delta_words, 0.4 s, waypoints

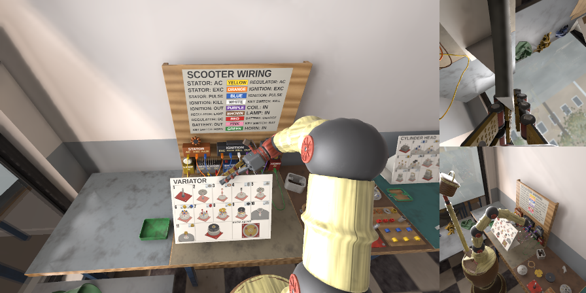R 17 562 444, -82 47 -32, 5 -51 -86, 2. Base. Camera 866, 0 65 76, 100 0 0

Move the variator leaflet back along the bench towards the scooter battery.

R right 48 down 18 away 61 tipnear 1 ccw 1 close 2 B500500500
